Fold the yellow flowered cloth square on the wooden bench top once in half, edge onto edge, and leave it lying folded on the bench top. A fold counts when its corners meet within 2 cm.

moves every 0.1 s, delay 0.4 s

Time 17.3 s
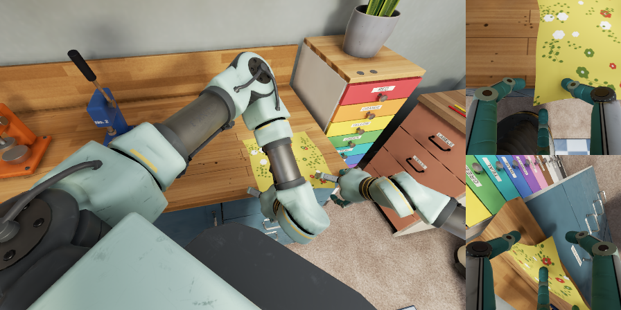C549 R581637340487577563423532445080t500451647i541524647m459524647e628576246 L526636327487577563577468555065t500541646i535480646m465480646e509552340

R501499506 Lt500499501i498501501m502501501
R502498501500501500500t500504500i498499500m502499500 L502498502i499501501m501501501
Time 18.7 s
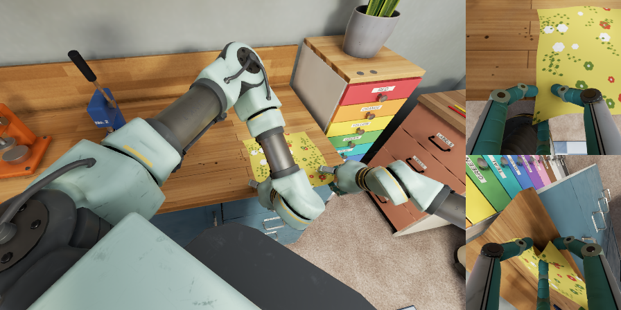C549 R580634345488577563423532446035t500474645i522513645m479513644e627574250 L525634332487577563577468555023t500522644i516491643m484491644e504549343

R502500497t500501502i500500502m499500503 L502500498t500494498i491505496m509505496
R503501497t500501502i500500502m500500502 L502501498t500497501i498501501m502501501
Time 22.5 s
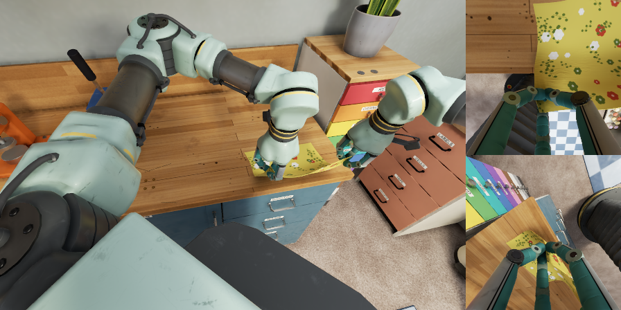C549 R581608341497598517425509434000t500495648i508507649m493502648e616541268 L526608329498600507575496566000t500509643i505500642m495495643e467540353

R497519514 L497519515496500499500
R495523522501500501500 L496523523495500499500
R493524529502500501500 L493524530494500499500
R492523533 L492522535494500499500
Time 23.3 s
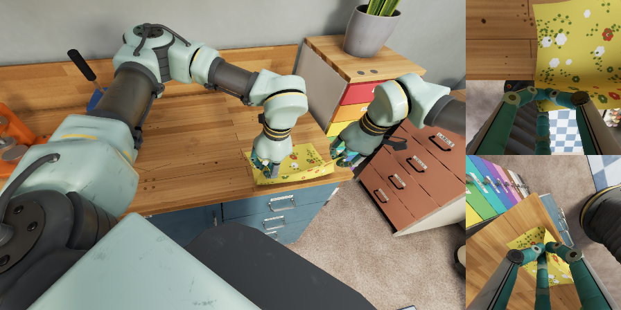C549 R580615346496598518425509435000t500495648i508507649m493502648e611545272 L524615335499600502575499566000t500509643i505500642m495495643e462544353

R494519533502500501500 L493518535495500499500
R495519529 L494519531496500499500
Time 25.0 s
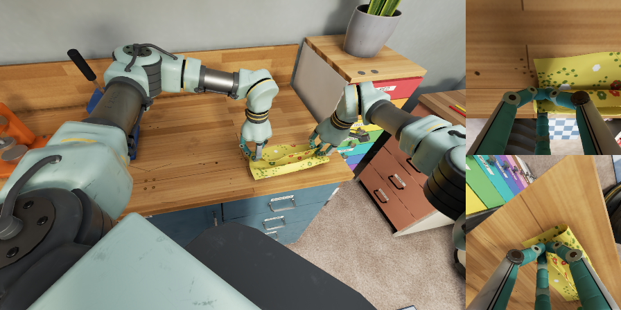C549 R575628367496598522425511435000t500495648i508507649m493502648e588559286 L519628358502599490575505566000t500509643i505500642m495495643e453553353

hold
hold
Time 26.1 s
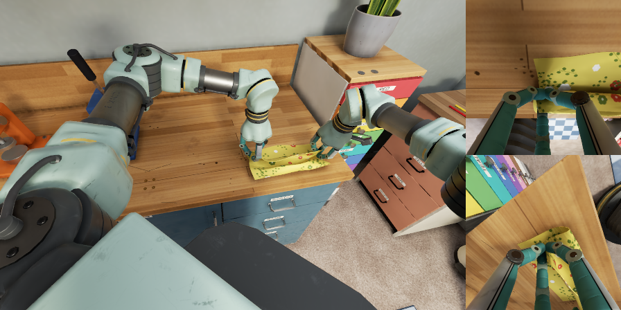C549 R575628365496598522425511435000t500495648i508507649m493502648e593558284 L519628358502599490575505566000t500509643i505500642m495495643e453553353

R499500517505500501500t500493500i506503501m494504501 L499504515t500503501i506496501m495497501
R498501516505500501500m499501501 L499504515i501500500m499499500
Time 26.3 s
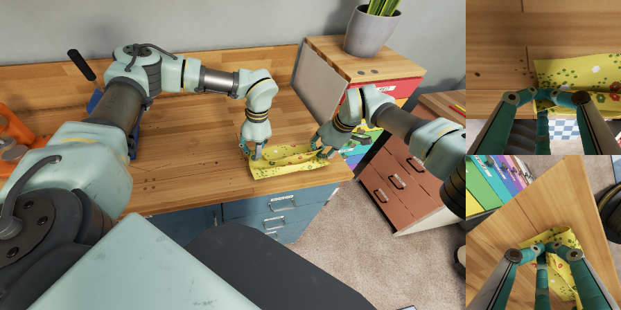C549 R575628365495597522425511435000t500494646i508506647m492501646e593558284 L518628359502599490575505566000t500511644i506500642m494494643e453553353

R497501517506500501500 L498504515
R497501516506500502500m501499500 L498504515
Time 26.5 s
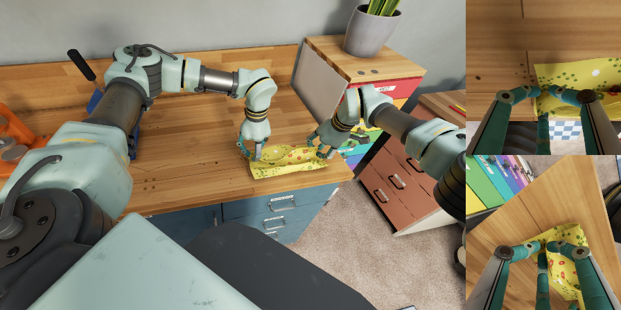C549 R574628368495597525425512435020t500482646i515509646m484508646e591559285 L518629361502599490575505566023t500521646i516491645m484490646e453553353

R497500516506500502500 L498503515
R499499515505500501500 L498502515
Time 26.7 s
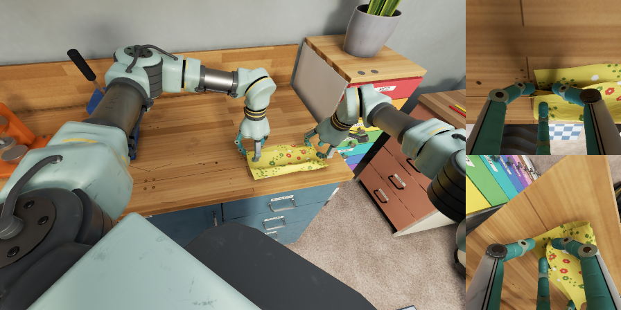C549 R574628370494596527425514436033t500476646i521512646m478513646e590560285 L518629363502599490575505566034t500525647i522487646m478488647e453553353

R499499514505500501500 L499501513
R499500513505500501500 L499501512
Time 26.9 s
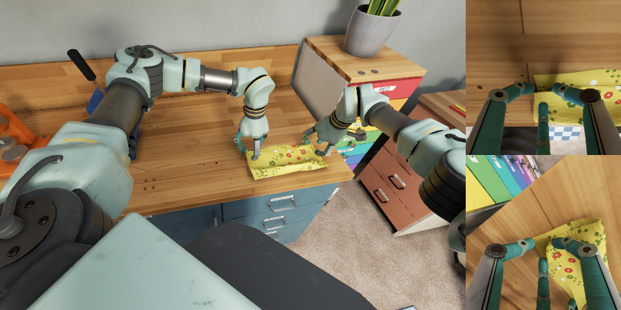C549 R574628373494595530425515436034t500475646i522512647m478513647e588561286 L517630366502599490575505566034t500525647i522488646m479488647e454554353

R499500513506500501500 L499501511
R499501512506500501500 L499501511
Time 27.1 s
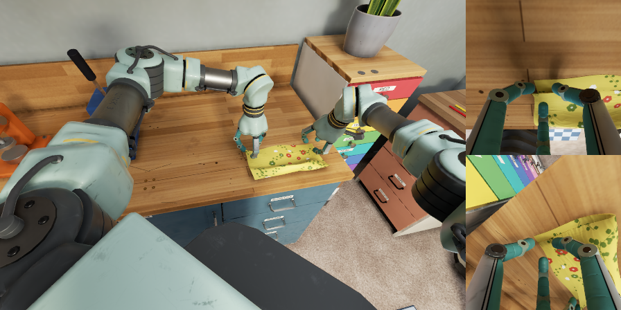C549 R573628376493594533425516436033t500475646i522512647m479512647e586562287 L517630368502599490575505566033t500525647i521488646m479488647e454554353

hold
hold
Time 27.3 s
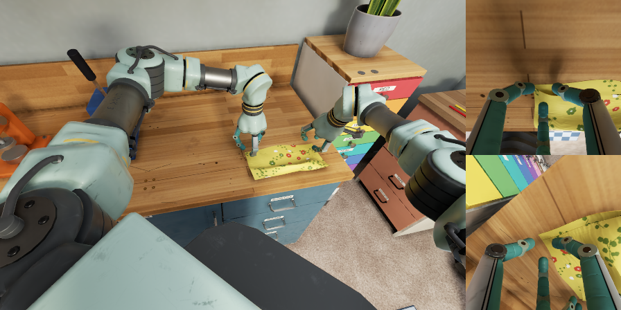C549 R572628378492593535424518437033t500475646i522512647m479512647e584562288 L516630370502599490575505566033t500525647i521488646m479488647e454554353

hold
hold
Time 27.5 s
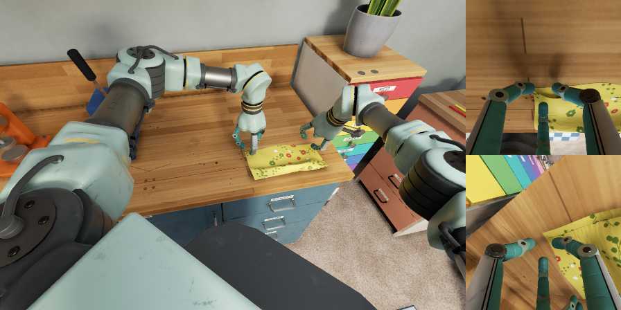C549 R572628380492592538424519437033t500475646i521512647m479512647e582563288 L516630372502599490575505566033t500525647i521488646m479488647e454554353

hold
hold
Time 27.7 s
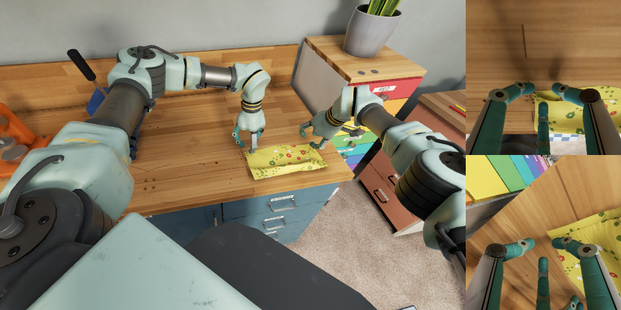C549 R572628382491591541424521438033t500475646i521512647m479512647e581564288 L515630373502599490575505566033t500525647i521488646m479488647e454554353

hold
hold
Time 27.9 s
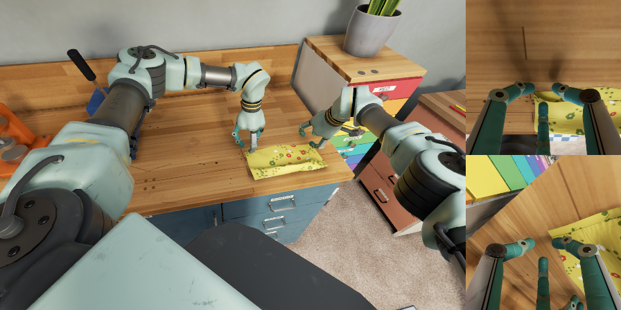C549 R571628382491591541424521438033t500475646i521512647m479512647e581564288 L515631373502599490575505566033t500525647i521488646m479488647e455554353

hold
R502489498t500491500i507504500m492505500 L500487499t500508500i507496500m493496500
R503476496t500487500i511507500m489507500 L498472496t500513500i511493500m489494500
R507461490i510506500 L493454487
R511454482 L487446477
R516454476 L481448469
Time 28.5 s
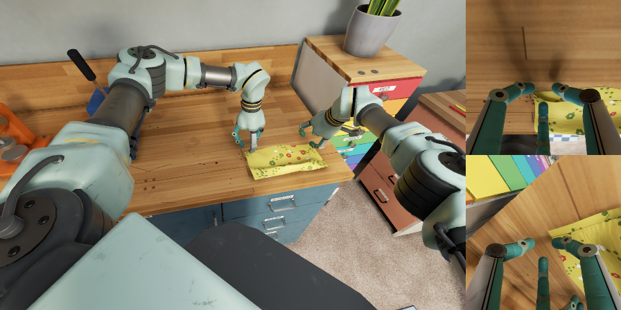C549 R572628382491591541424521438033t500475646i522512647m479512647e581564288 L515631373502599490575505566033t500525647i522488646m479487647e455554353

R517460472 L478455466
R516471475 L481468470
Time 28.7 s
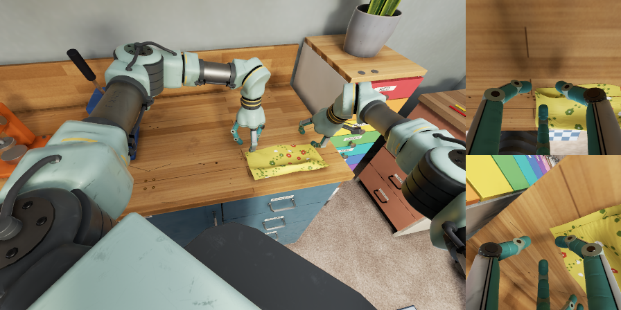C549 R572624382491591542424521438051t500466646i528516647m472517647e583562287 L515626373502599490575505566050t500534647i528484646m472484647e454552353

R513481480 L485479476
R509490488 L492489486
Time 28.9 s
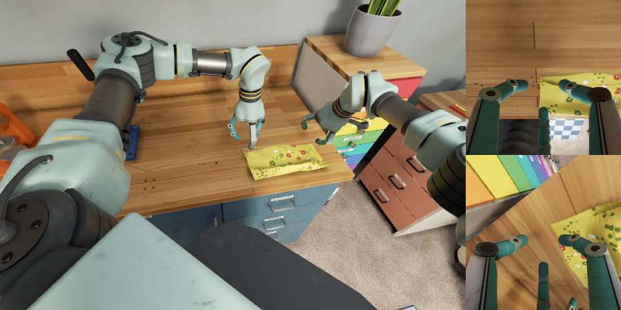C549 R573616379492591542424521438058t500463646i532519647m468519647e589557286 L513617369502599490575505566058t500537647i532481646m468482647e450548352

hold
hold
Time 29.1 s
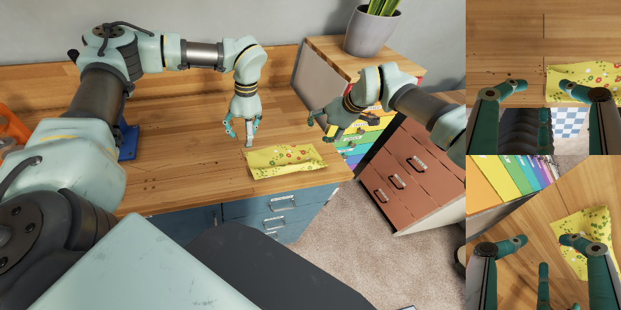C549 R576610375492590542424521438059t500462646i532519647m468519647e597552283 L509610364503600491575504566059t500537647i532481646m468482647e445543352

L501500500
hold
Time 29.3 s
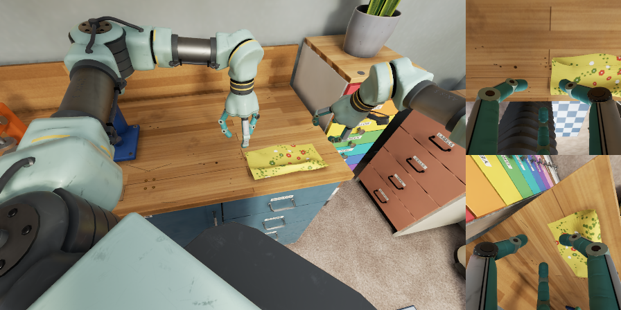C549 R578606372492590542424521438059t500462646i532519647m468519647e602549280 L507607360503600490575504566059t500537647i532481646m468482647e441541351

hold
hold
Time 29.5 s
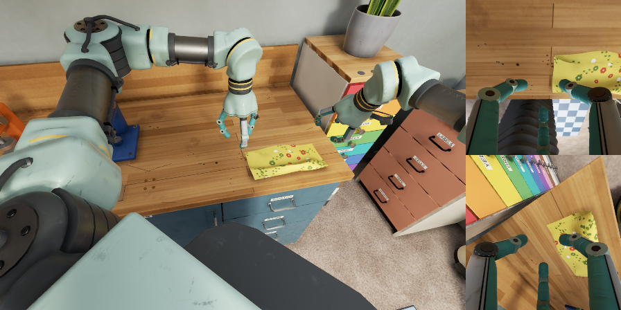C549 R578606371492591541424521438059t500462646i532519647m468519647e603548278 L506606359502599490575505566059t500537647i532481646m468482647e440541350

hold
hold
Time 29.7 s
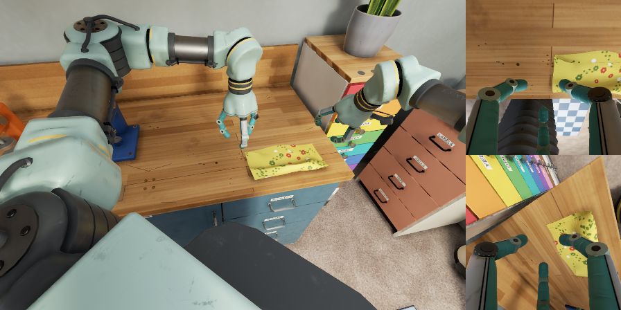C549 R578606371491591541424521438059t500462646i532519647m468519647e603548278 L506606359502599490575505566059t500537647i532481646m468482647e439541350

hold
hold
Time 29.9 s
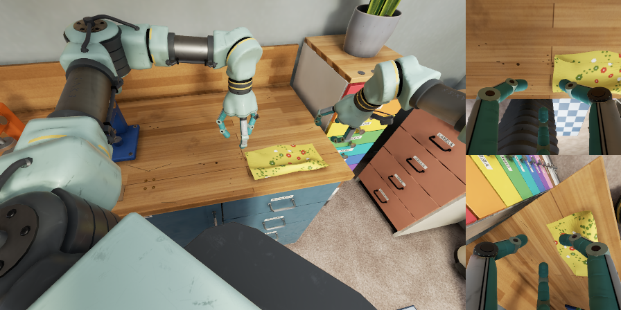C549 R578606371491591541424521438059t500462646i532519647m468519647e604548278 L506606359502599490575505566059t500537647i532481646m468482647e439541350

hold
hold
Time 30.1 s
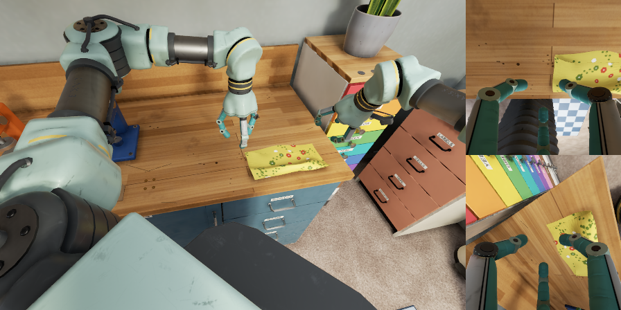C549 R578606371491591541424521438059t500462646i532519647m468519647e604548278 L506606359502599490575505566059t500537647i532481646m468482647e439541350

hold
hold
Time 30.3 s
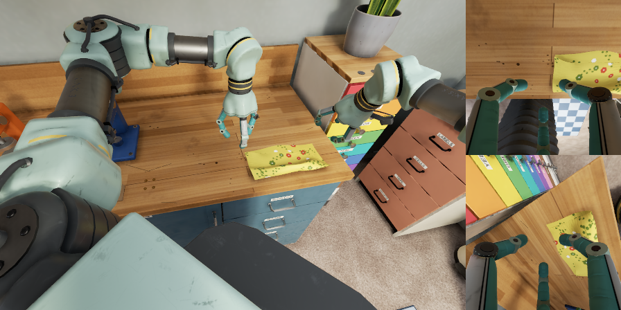C549 R578606371491591541424521438059t500462646i532519647m468519647e604548278 L506606359502599490575505566059t500537647i532481646m468482647e439541350

done
